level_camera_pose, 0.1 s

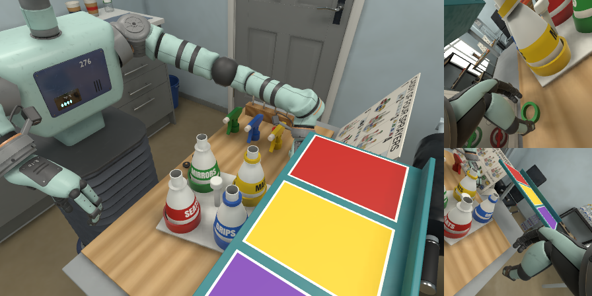R -234 353 255, 0 100 0, 94 0 -34, 38, tips 13 14 105, 20 64 105, 5 65 106. L 191 561 516, 0 100 0, 17 0 99, 47, tips 13 -9 104, 20 -69 105, 5 -69 105. Base. Camera 607, -1 66 76, 100 2 0
R442588314500600500594500466038t500500500i500500500m500500500 L548640379500600500517500599047t500500500i500500500m500500500 B500500500

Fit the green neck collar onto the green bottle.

L548643379500600500517500599047i500501500
